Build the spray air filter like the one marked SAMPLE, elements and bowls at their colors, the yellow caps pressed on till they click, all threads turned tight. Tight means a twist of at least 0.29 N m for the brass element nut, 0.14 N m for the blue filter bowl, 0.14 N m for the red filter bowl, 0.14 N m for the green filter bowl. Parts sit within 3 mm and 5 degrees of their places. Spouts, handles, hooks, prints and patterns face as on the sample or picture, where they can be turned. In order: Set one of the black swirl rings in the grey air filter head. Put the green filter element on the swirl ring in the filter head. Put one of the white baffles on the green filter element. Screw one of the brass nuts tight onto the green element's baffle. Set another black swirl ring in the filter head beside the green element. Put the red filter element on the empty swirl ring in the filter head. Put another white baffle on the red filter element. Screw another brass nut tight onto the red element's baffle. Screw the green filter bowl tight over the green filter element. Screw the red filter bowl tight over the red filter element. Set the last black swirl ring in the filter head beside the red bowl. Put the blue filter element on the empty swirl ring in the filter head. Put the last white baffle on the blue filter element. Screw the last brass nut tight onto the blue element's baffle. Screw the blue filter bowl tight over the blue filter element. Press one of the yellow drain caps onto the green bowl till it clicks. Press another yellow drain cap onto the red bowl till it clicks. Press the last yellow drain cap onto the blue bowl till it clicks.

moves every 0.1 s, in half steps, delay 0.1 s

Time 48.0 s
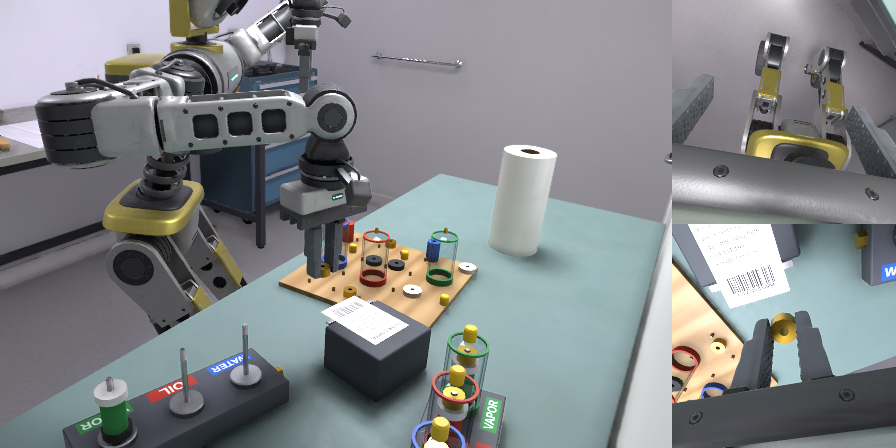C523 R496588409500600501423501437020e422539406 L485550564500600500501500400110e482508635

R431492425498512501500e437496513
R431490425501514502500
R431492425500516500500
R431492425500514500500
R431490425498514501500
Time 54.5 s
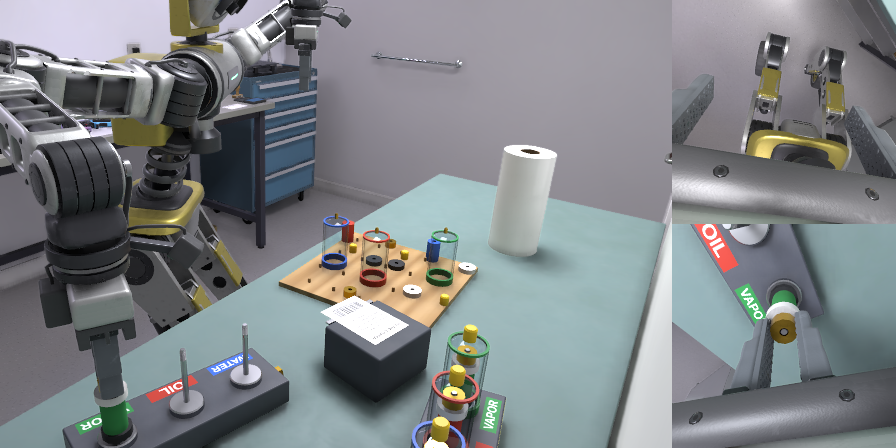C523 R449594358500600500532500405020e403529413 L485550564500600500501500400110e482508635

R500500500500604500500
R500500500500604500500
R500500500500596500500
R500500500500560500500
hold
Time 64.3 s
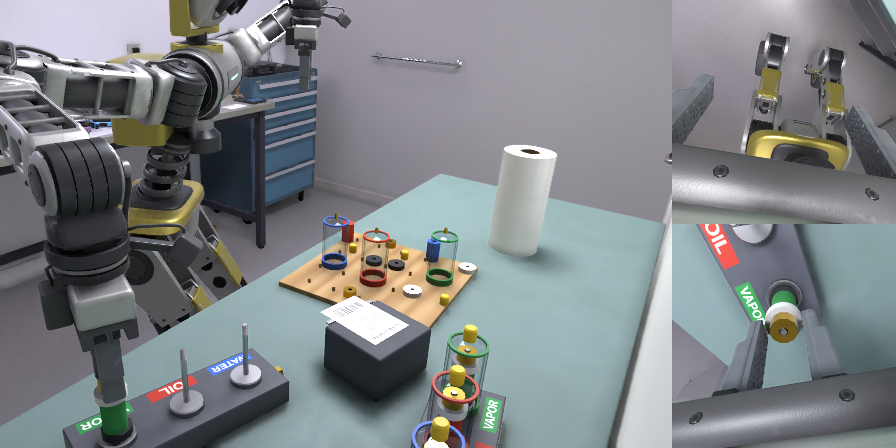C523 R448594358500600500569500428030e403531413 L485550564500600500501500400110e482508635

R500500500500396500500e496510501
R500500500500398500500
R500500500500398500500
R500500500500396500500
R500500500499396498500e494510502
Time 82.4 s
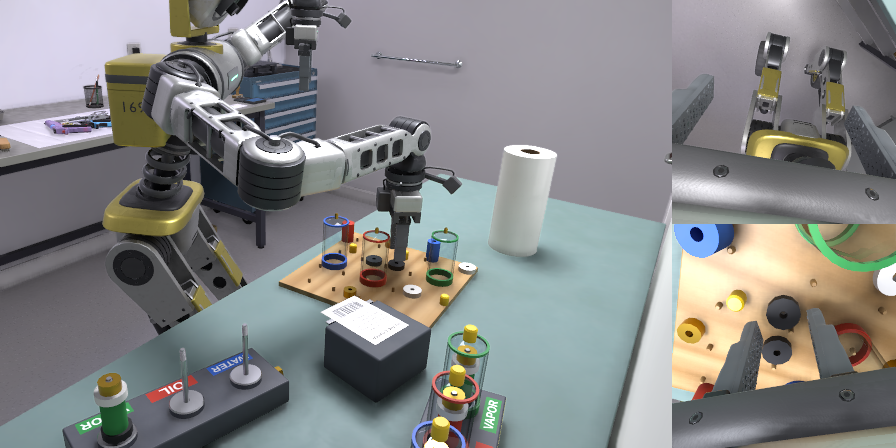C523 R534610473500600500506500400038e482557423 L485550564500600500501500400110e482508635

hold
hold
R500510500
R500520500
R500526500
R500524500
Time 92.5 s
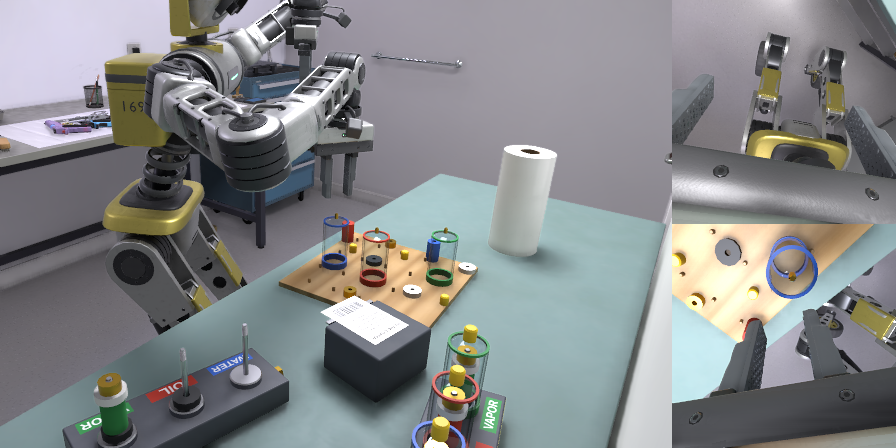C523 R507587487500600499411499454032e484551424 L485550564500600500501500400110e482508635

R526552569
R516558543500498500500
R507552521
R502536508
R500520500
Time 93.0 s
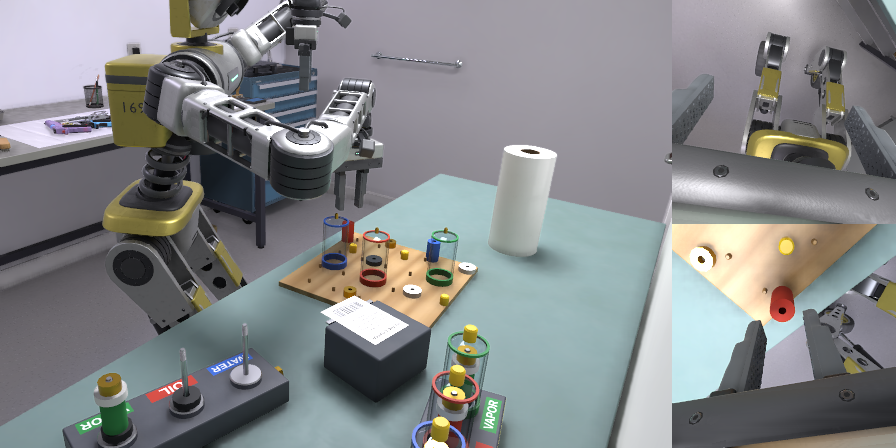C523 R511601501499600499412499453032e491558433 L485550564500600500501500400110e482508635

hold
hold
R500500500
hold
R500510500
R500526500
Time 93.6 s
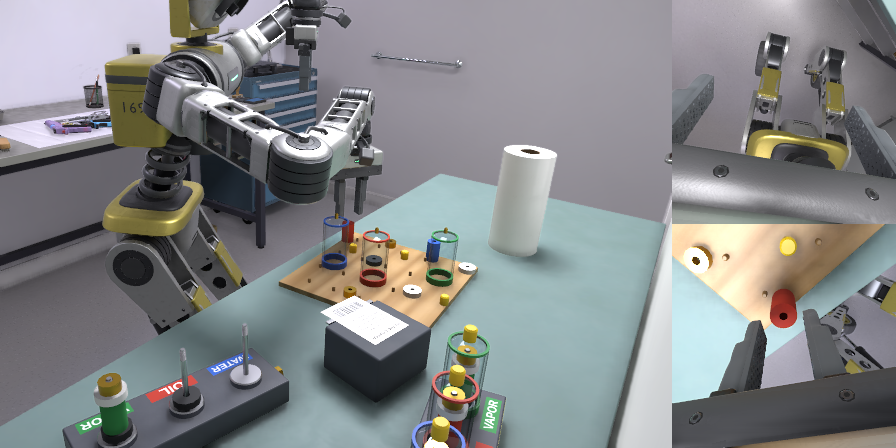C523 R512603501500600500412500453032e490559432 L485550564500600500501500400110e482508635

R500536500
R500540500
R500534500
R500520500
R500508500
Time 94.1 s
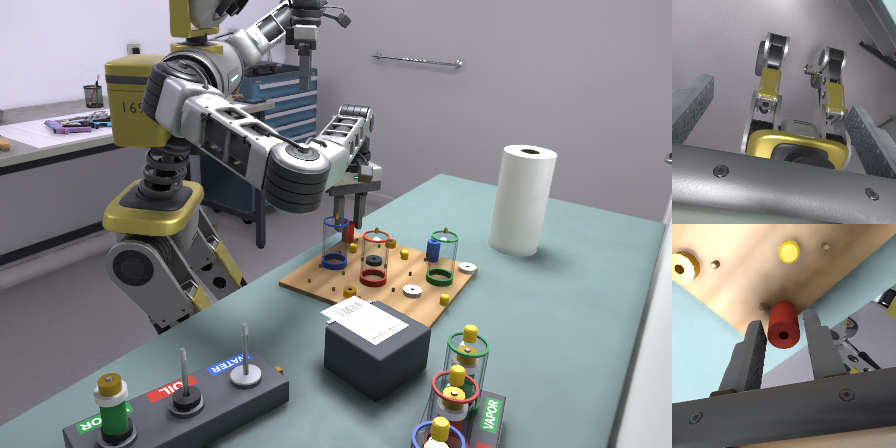C523 R511612501499600500412499453032e489562432 L485550564500600500501500400110e482508635

hold
hold
R500500500500500500484
hold
hold
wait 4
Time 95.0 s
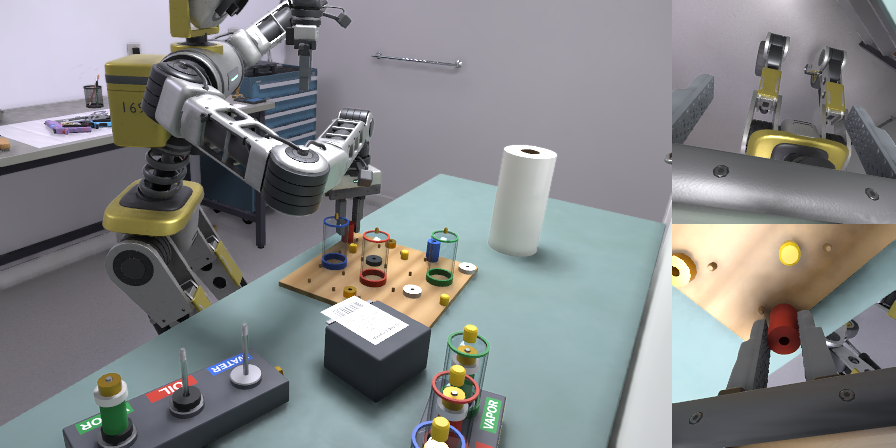C523 R512612501500600500412500453024e489563432 L485550564500600500501500400110e482508635

hold
R500500500500500500492
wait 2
R500474500
R499446498
R497420490
R493406479500502500500
R485408459e481440466
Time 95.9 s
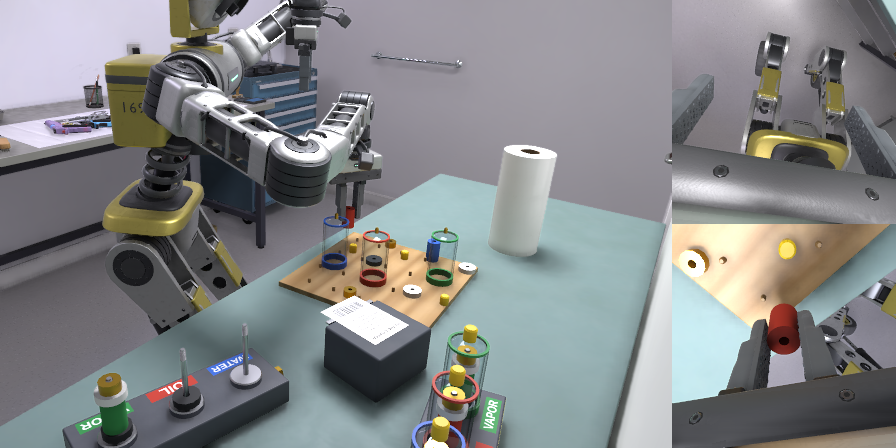C523 R511599499500600500412500453024e490555431 L485550564500600500501500400110e482508635

R477420440500502500500e462436451
R472440423e439456439
R466460410e418476433
R463478402500502500500
R465492400
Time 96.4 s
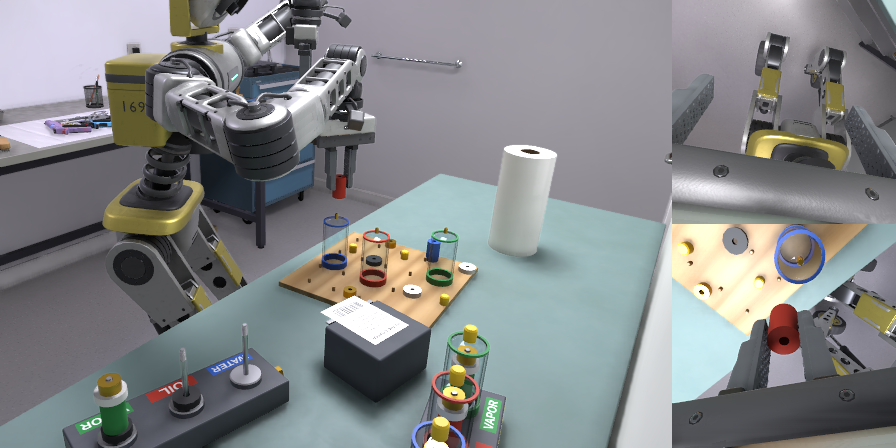C523 R504582479501600501411501454024e470545414 L485550564500600500501500400110e482508635

R465498400
R463500401499502503500
R462502399
R462502399498502501500
R464500398
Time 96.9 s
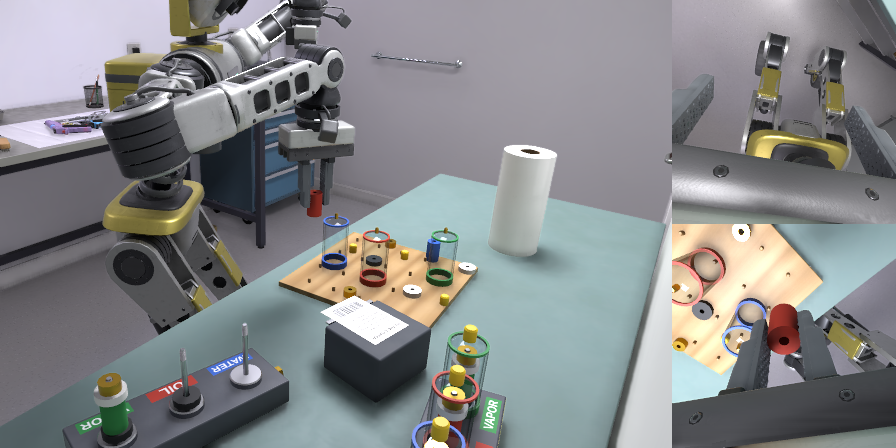C523 R493581451500600500410500456024e437541405 L485550564500600500501500400110e482508635

R464500398500502500500
R463502401500502500500
R463502401e417490517
R464500398498502501500e434494518
R464500398e443494518
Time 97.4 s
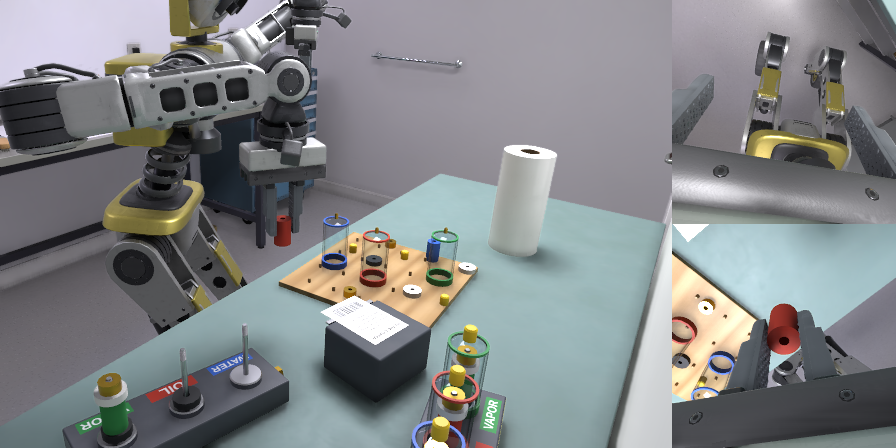C523 R483582423500600501410500457024e411537408 L485550564500600500501500400110e482508635

R463500401e453496517
R465500400
R465502400500502500500
R464502398
R462502399498502501500e493500504
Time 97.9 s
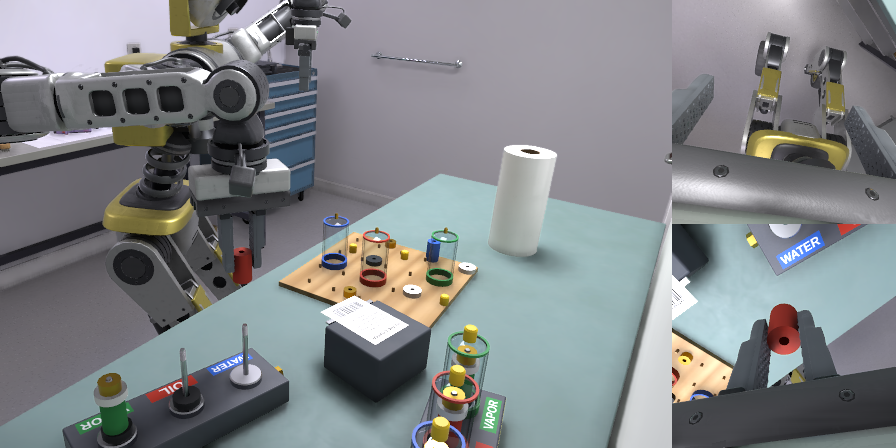C523 R473582395500600501409501459024e403535412 L485550564500600500501500400110e482508635

R463504402e498504501
R469504415e507506496
R477506432498502501500e511500495
R486508456
R493508477
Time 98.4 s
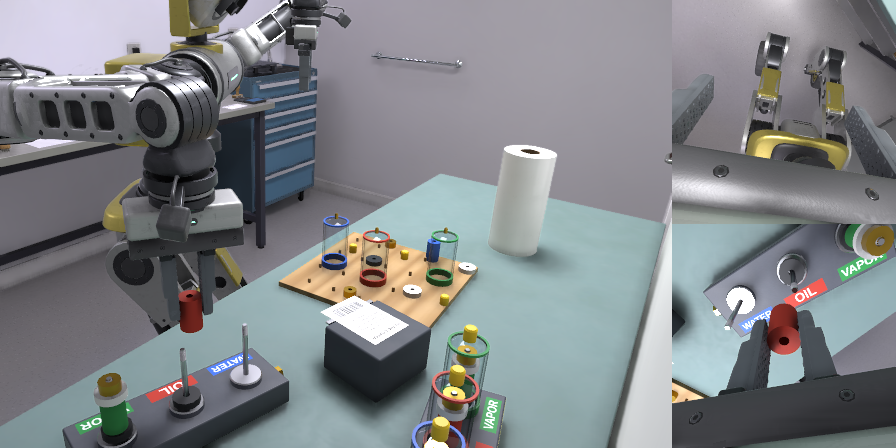C523 R464583372500600500408500461024e404536411 L485550564500600500501500400110e482508635

R497506490
R501504496
hold
hold
hold
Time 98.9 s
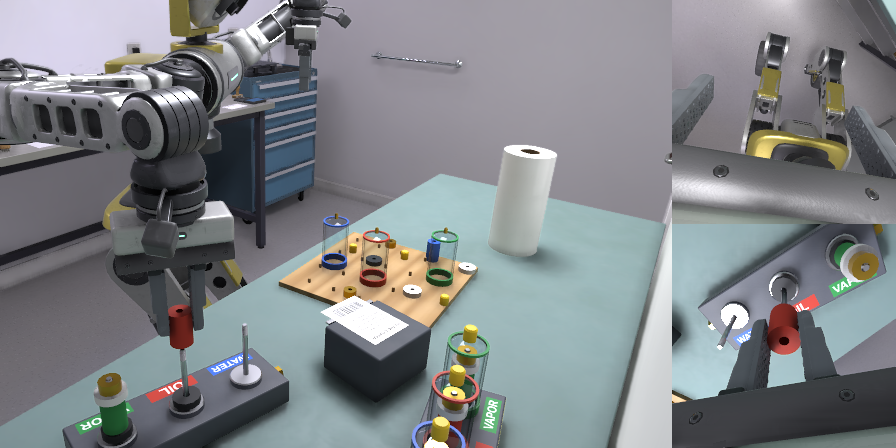C523 R463584370500600500408500460024e404536411 L485550564500600500501500400110e482508635

R500502500
R500508500
R500510500
R500510500
R500510500
R500512500
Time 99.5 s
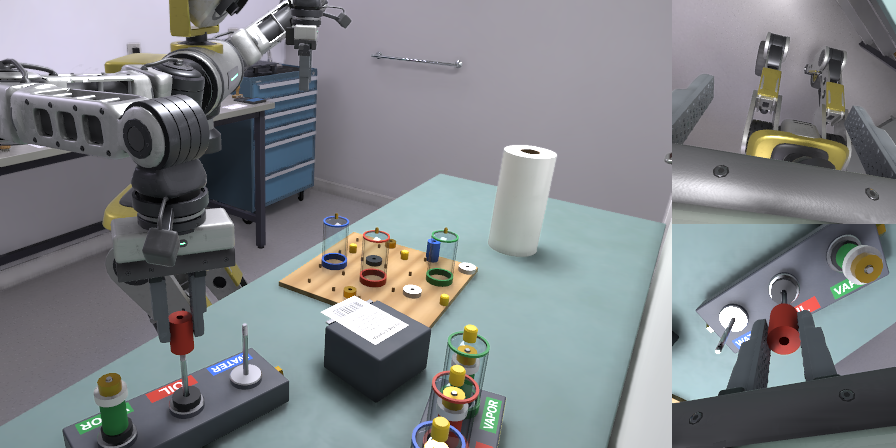C523 R463587370500600500408500460024e404536411 L485550564500600500501500400110e482508635

R500510500
hold
hold
hold
R500522500
R500546500
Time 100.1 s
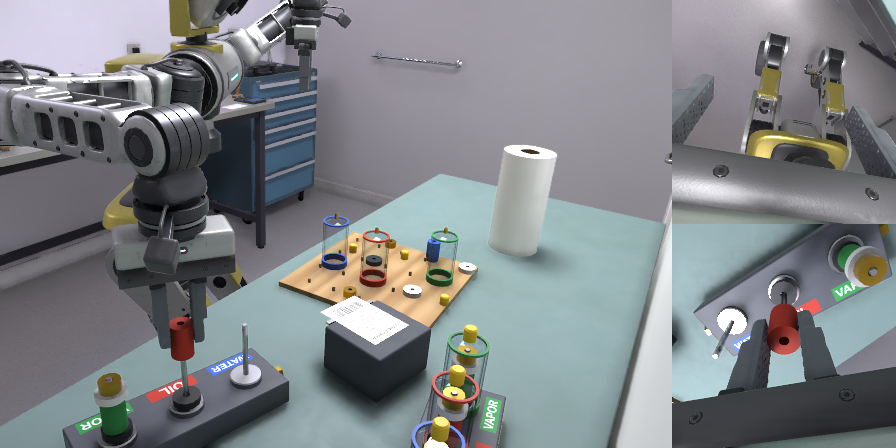C523 R463589370500600500408500460024e404536411 L485550564500600500501500400110e482508635

R500556500
R500554500
R500540500
R500522500e498510501
R500508500
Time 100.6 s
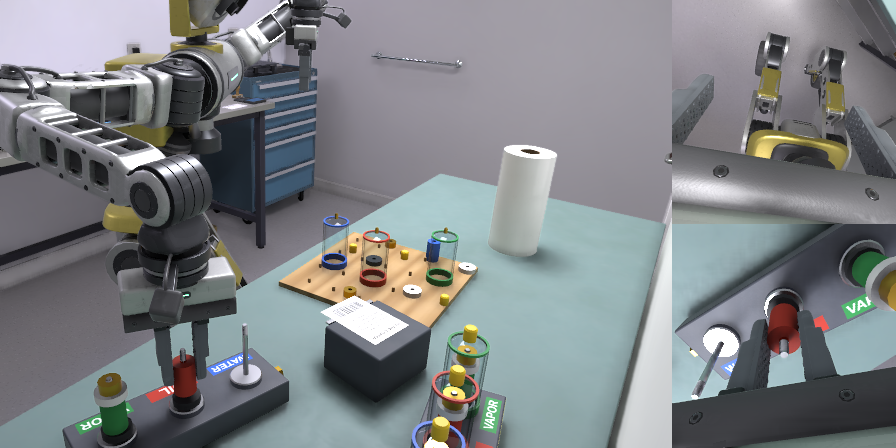C523 R463602370500600500408500460024e405538411 L485550564500600500501500400110e482508635

hold
hold
R500500500500500500510
R500500500500500500509
hold
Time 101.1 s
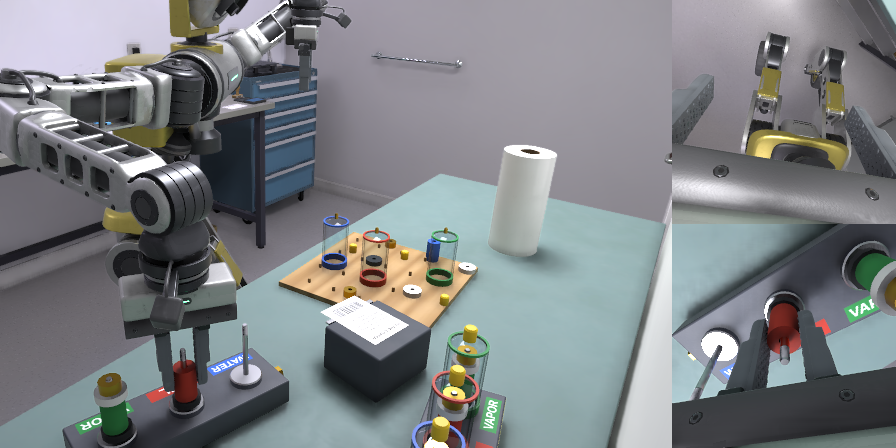C523 R463602370500600500408500460033e405538411 L485550564500600500501500400110e482508635

hold
R500496500
R500474500
R501450502
R507424508
R518410517
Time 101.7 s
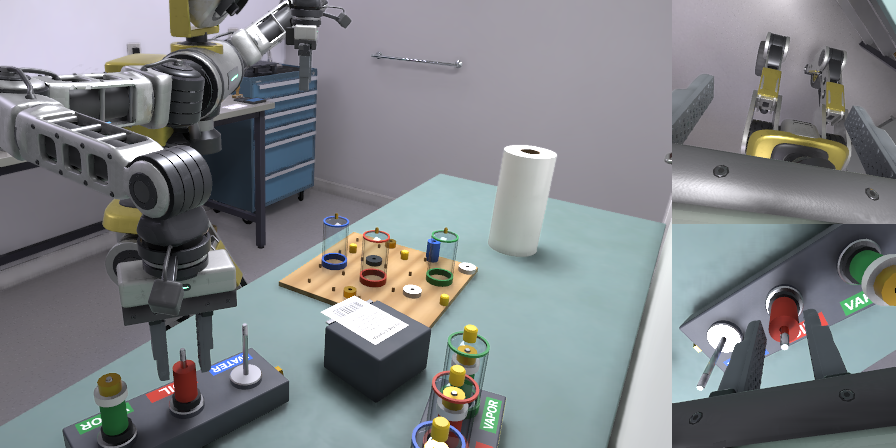C523 R464595371500600500408500460033e404537411 L485550564500600500501500400110e482508635

R539426538
R560450559e526502490
R571472572500494500500e537512484
R574486575502486499507
R576496575502480499500
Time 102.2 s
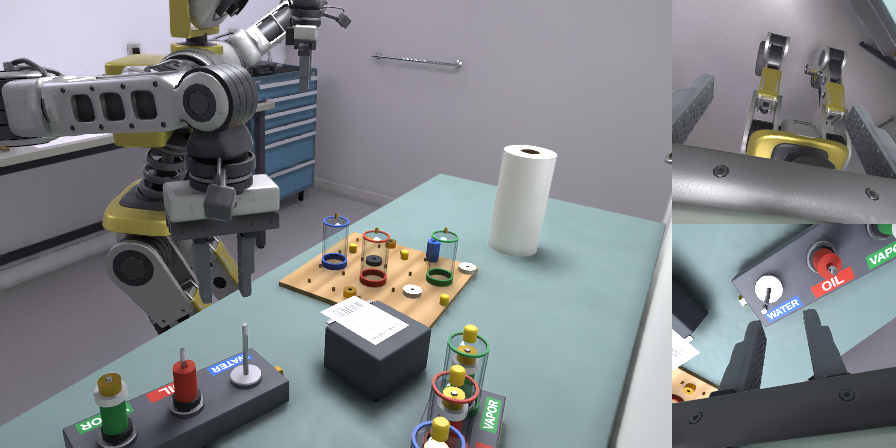C523 R478579385500600500410500457037e412537408 L485550564500600500501500400110e482507635

R576502575500474500500
R576504577500472500500
R576504575500472500500
R576504575500472500500
R576504575502474499500
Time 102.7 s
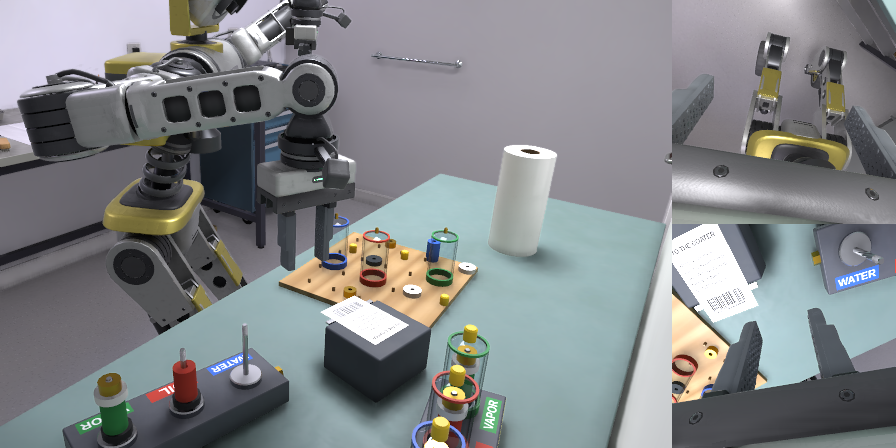C523 R499580405500600499423499436040e431539405 L485550564500600500501500400110e482507635

R576504575502474499500
R576504575500472500500
R576506575500472500500
R576504575499472498500
R576502575499474498500
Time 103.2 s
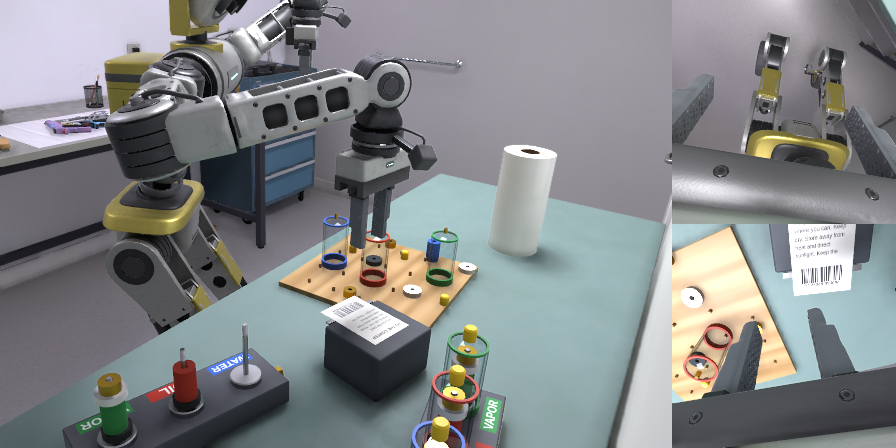C523 R520581426499600500442500418040e456544408 L485550564500600500501500400110e482507635

R576504575502474499500
R576504575500472500500
R576504575500472500500
R576504575499472498500
R576506575499474498500
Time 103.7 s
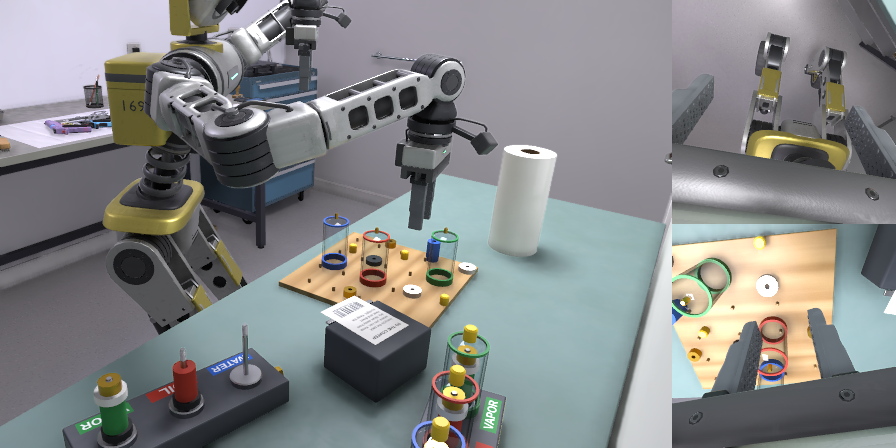C523 R541582447499600500465500406040e480547421 L485550564500600500501500400110e482507635

R574510575500474500500
R573516574502474499500
R572530570501480497500
R566544565499488498500
R548568548499494498500
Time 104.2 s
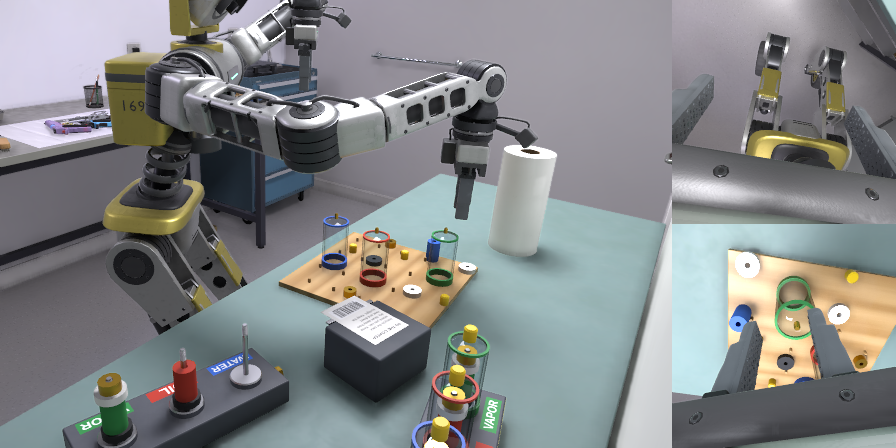C523 R561587467500600500487500401040e498548441 L485550564500600500501500400110e482507635

R529588527
R511588509
R503572501
R500548500
R500528500
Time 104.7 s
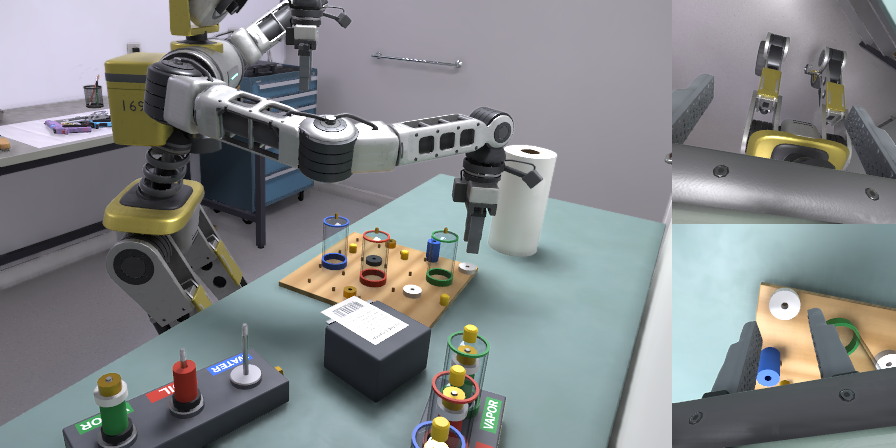C523 R567608473500600500489500401040e500556446 L485550564500600500501500400110e482507635

R499514498
hold
hold
hold
R500510500
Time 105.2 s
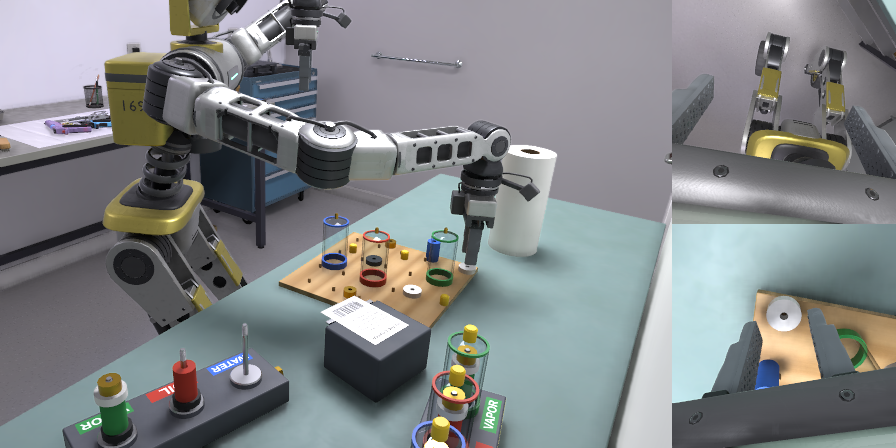C523 R567610473500600500489500401040e500557446 L485550564500600500501500400110e482507635

R500520500
R500526500
R500524500
R500516500
R500508500
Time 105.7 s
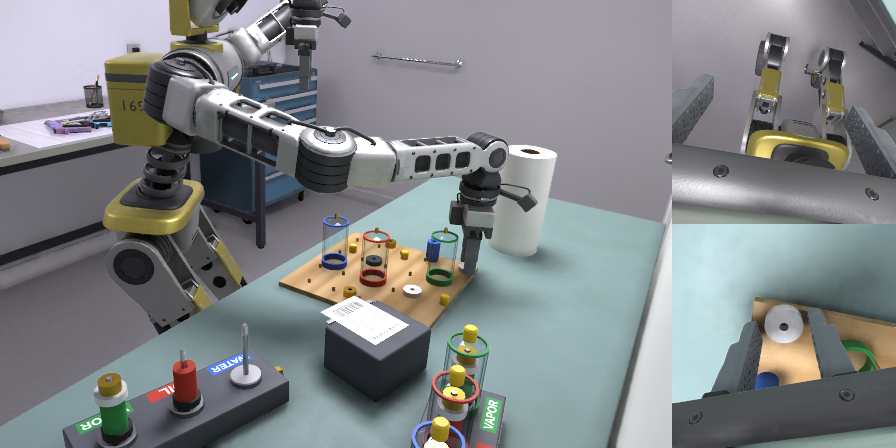C523 R567616473500600500489500401040e499559447 L485550564500600500501500400110e482507635

hold
hold
R500500500500500500481
hold
hold
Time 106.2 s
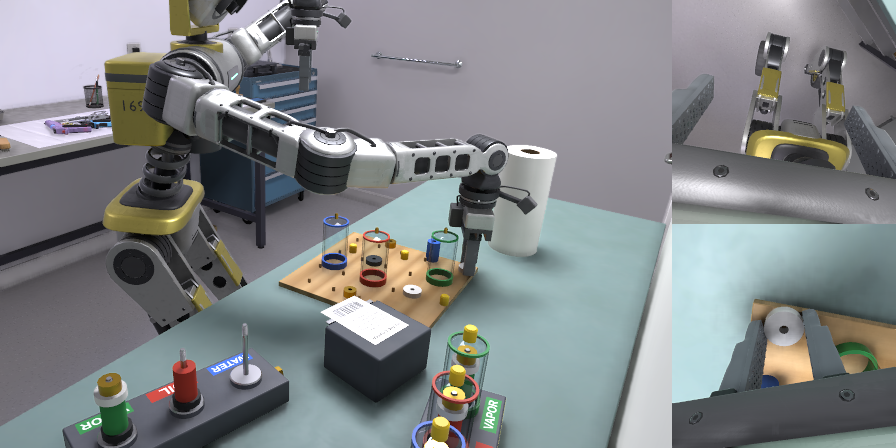C523 R567616473500600500489500401029e499559447 L485550564500600500501500400110e482507635

hold
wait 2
R500474500500504500500
R500446500500510500500
R499418498500514500500
R495402497501516502500
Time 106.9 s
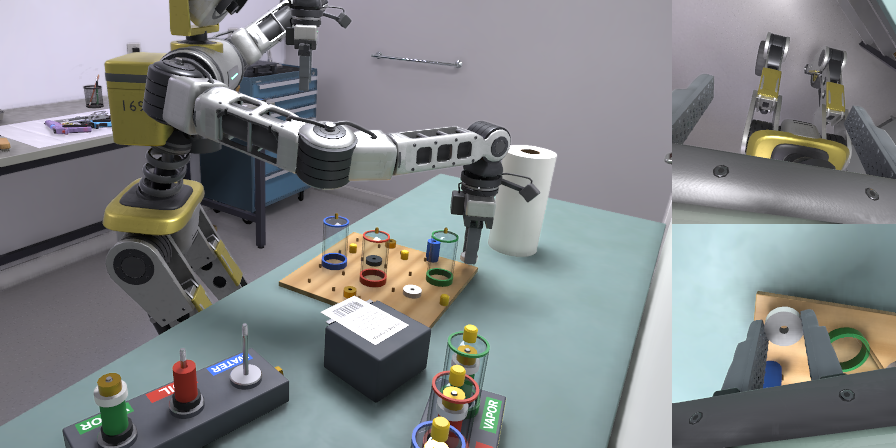C523 R567606472501600500482500402029e500555445 L485550564500600500501500400110e482507635

R483400484501518502500
R469410468500518500500
R451430450500518500500
R436452436501518502500
R429474428501518502500
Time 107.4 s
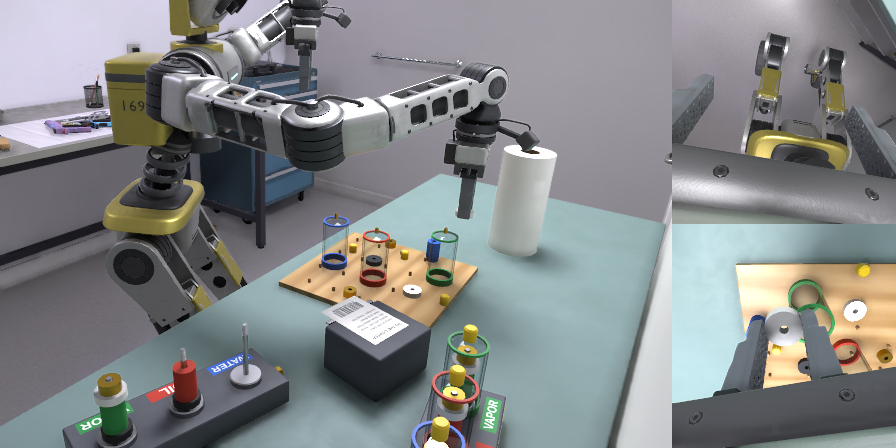C523 R556584462501600500465500406029e493547433 L485550564500600500501500400110e482507635

R424488425501518502500
R422498426501518502500
R424504425500518500500
R424504425500518500500
R424504423501518502500
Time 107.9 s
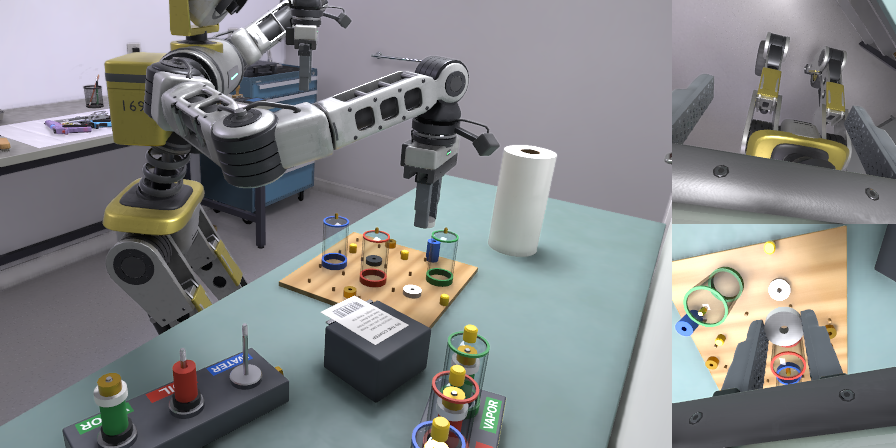C523 R535583441501600500450501414029e471547414 L485550564500600500501500400110e482507635

R424504423499518503500
R424502425501518502500
R424504425500518500500
R426504425500518500500
R424502425501518502500
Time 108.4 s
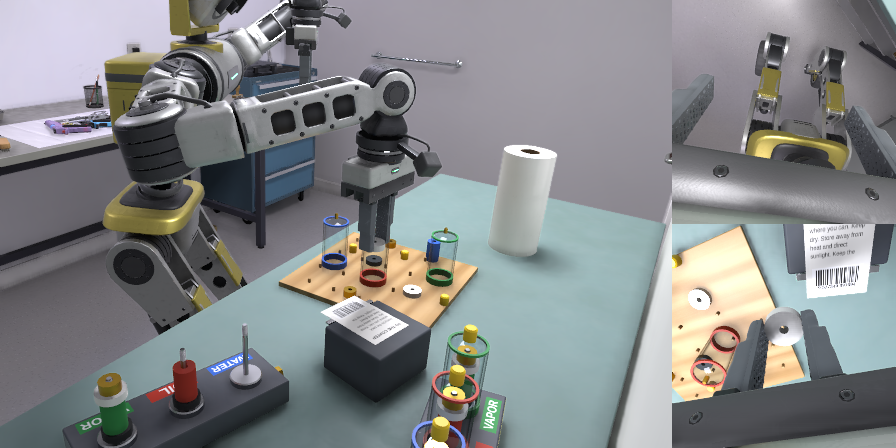C523 R514584420501600500435501424029e445543405 L485550564500600500501500400110e482507635

R424502425500518500500
R424504425500518500500e414482500
R424504425501518502500e422488505
R426502425498518501500
R424502425498518501500
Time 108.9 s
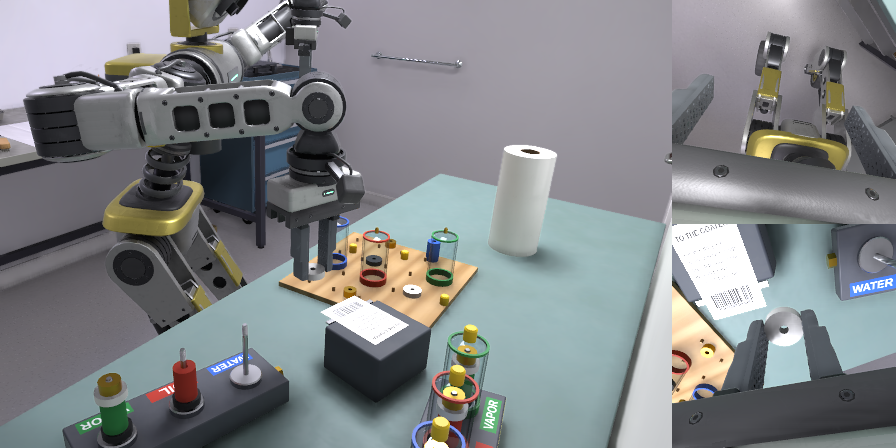C523 R493584400500600500423500436029e421538406 L485550564500600500501500400110e482508635

R424504423500518500500
R424504423500518500500
R424504425500518500500
R427506426501518502500e462500514
R436508436499518503500
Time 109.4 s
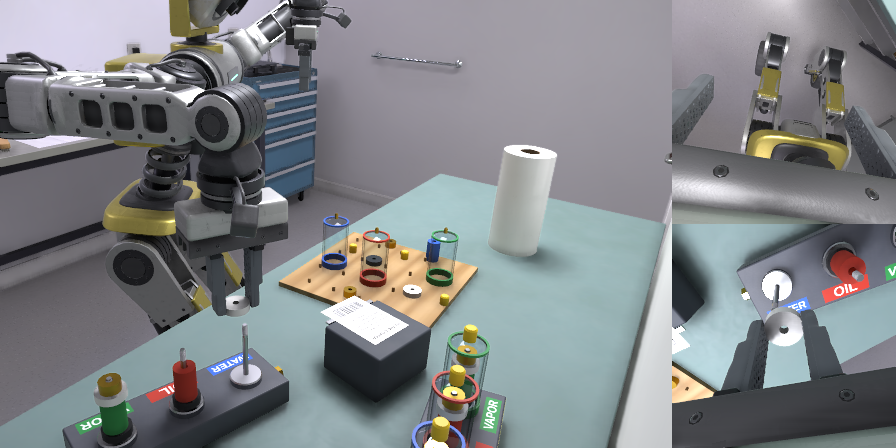C523 R472586379500600501413501451029e407534410 L485550564500600500501500400110e482508635

R448510449498518501500
R466508466498514501500
R481508481500508500500
R493506492
R497504499
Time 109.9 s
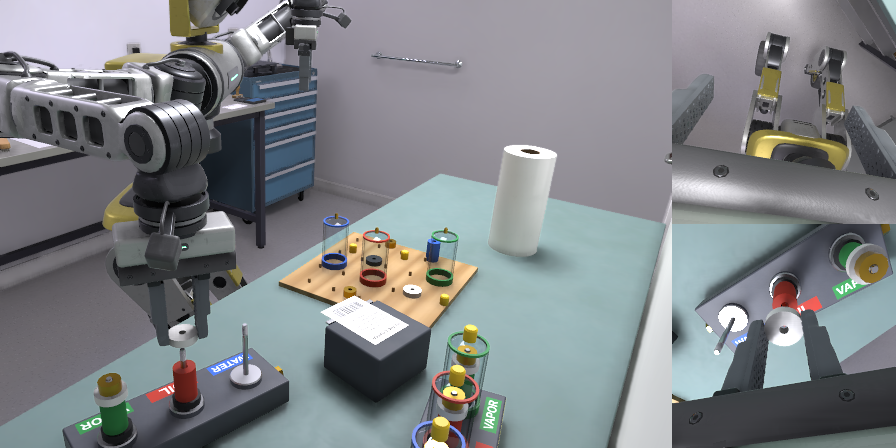C523 R463588370500600500408500460029e404534412 L485550564500600500501500400110e482508635

R500502500
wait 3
R501502502
R501508502
R500510500
R500510500
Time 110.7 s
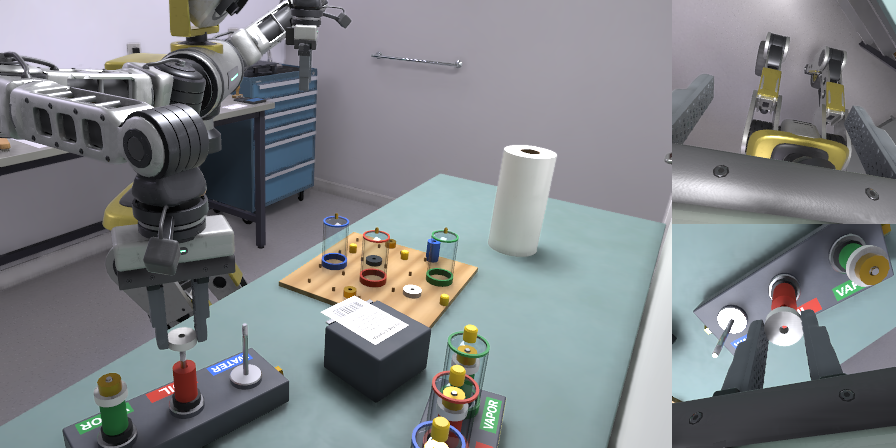C523 R463589371500600500408500460029e404534412 L485550564500600500501500400110e482508635

R500512500
R500512500
R500508500
hold
hold
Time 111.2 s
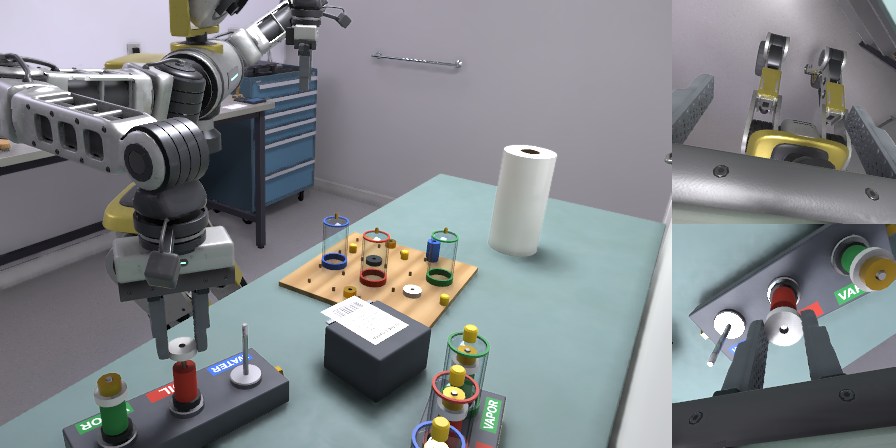C523 R463592371500600500408500460029e404534412 L485550564500600500501500400110e482508635

R500500500
hold
R500506500
R500518500
R500524500
R500520500
R500510500
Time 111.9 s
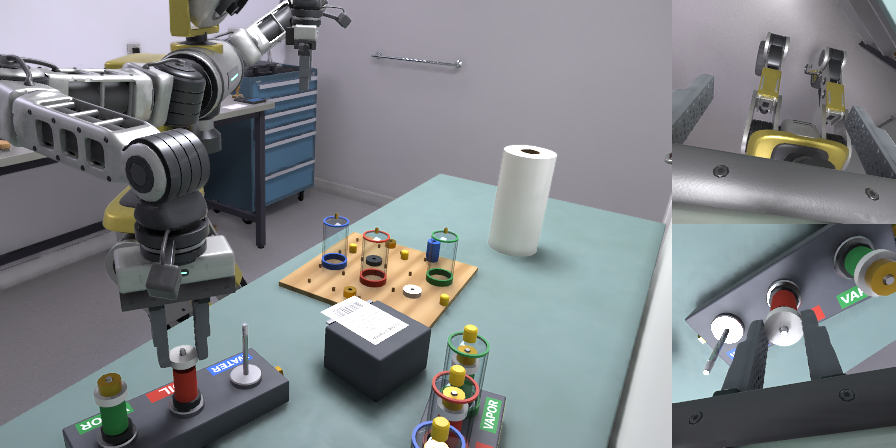C523 R463596370500600500408500460029e404535411 L485550564500600500501500400110e482508635

hold
hold
R500502500500500500510
hold
hold
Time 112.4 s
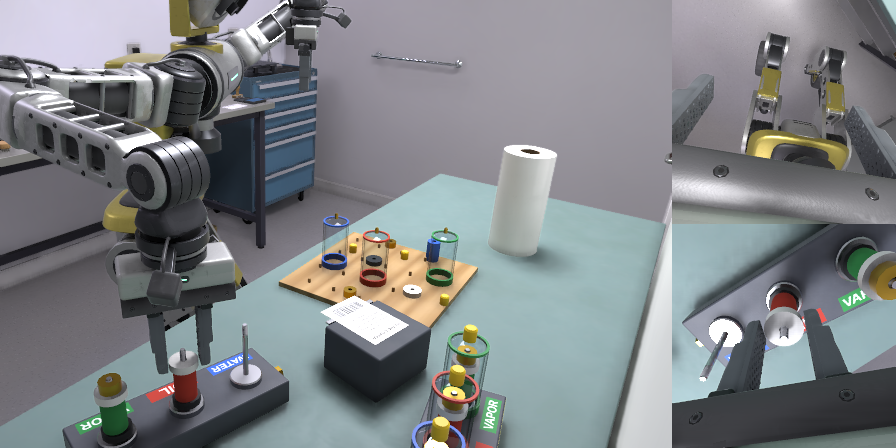C523 R463597371500600500408500460039e404535411 L485550564500600500501500400110e482508635

hold
R501486502
R503462503
R514452525500498500500
R534462561500494500500e498500501
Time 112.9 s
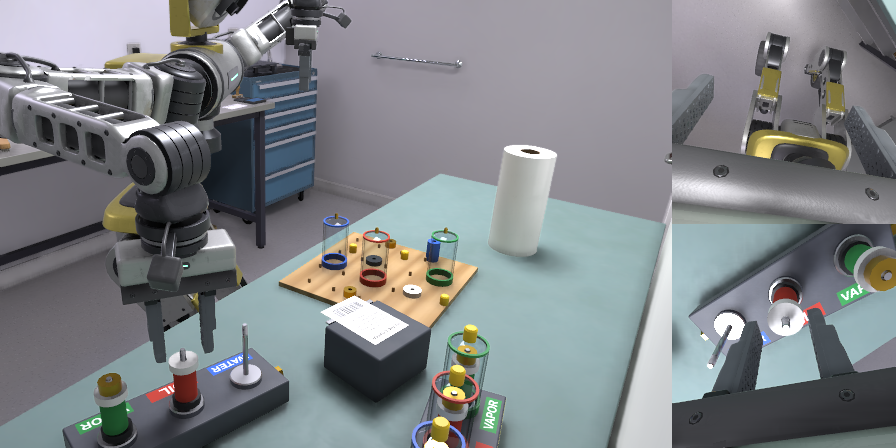C523 R465590373500600500409500459039e404533412 L485550564500600500501500400110e482508635

R545476584500490500500e500502500
R552488593500484500500e513506494
R553496595501482502500
R553500595500480500500
R553504595502480499491
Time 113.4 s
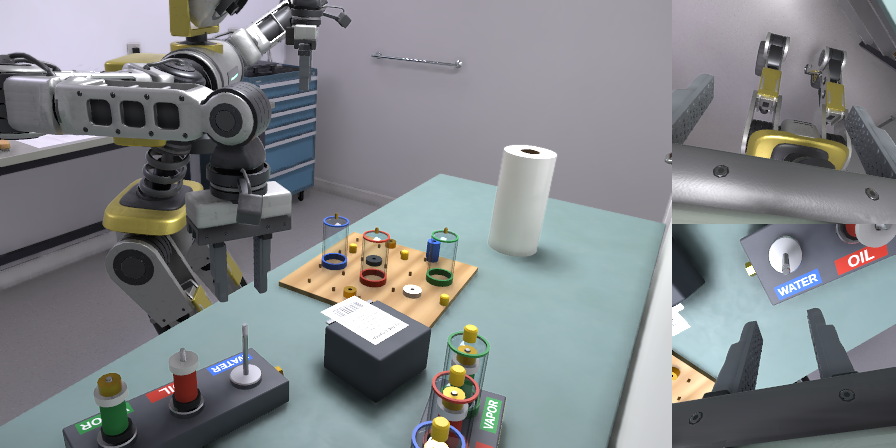C523 R479587398500600499416499446039e408534410 L485550564500600500501500400110e482508635

R553504597502482499500
R553504595500482500500
R553502595500480500500
R553502595502480499500
R553504595502482499500
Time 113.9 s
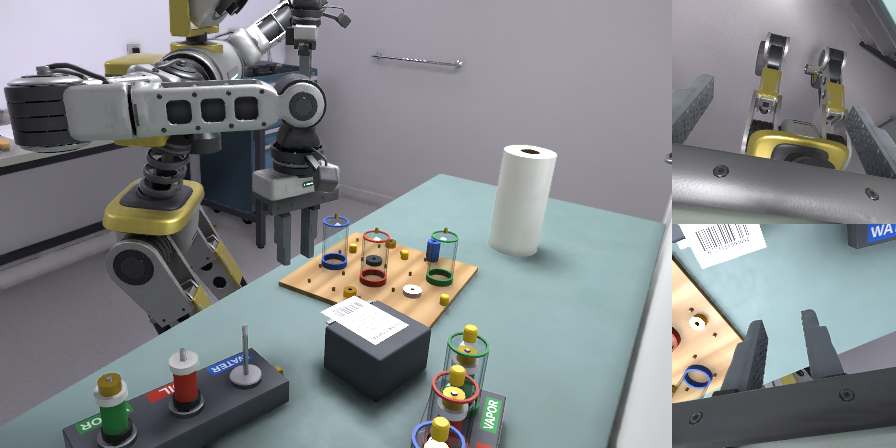C523 R493587424500600500427500432030e424538406 L485550564500600500501500400110e482508635

R553502595500482500500
R553502595500480500500
R553504595502480499500
R553504595502482499500
R553502595500482500500e610522529
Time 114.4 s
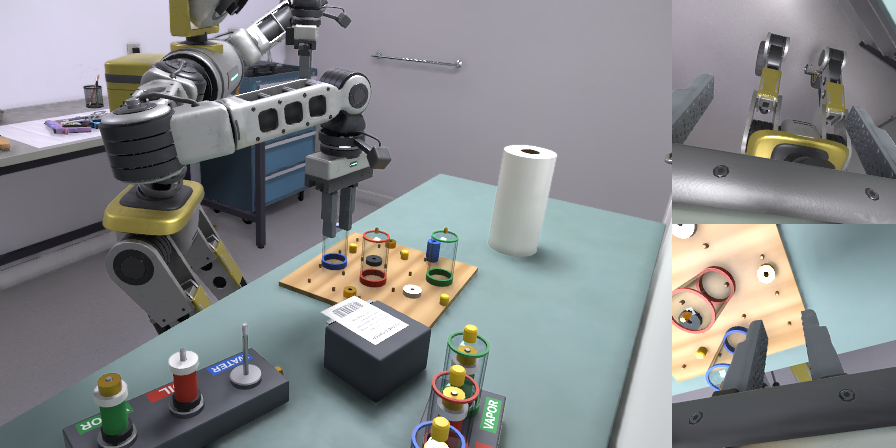C523 R508588451500600500440500420030e452546407 L485550564500600500501500400110e482508635

R554502594500482500500e609514539
R554502594500480500500
R553504595502480499500
R552510593502482499500
R550520593500482500500
